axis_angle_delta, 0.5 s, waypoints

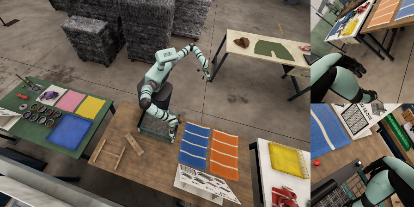R 421 -453 962, -10 20 -98, 43 -87 -22, 46, tips 13 -2 104, 13 77 106, 5 37 62. L 474 292 1051, 0 0 -100, -96 28 0, 40, tips 13 -13 105, 18 -66 105, 4 -65 105. Base. Camera 462 -874 2125, -25 47 -85, 86 51 2

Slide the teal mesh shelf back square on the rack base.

right position: -0.1 0.2 0.1; rotation: 0.96 -0.12 -0.25 0.1; gripper: 4.2; thumb: 0.0 0.0 0.0; index: 0.0 -0.8 0.0; middle: 0.0 0.0 0.0
left position: -0.1 0.1 0.0; gripper: 4.0; thumb: 0.0 0.1 0.0; index: 0.0 0.0 0.0; middle: 0.0 0.0 0.0
base: 0.0 0.0 0.0
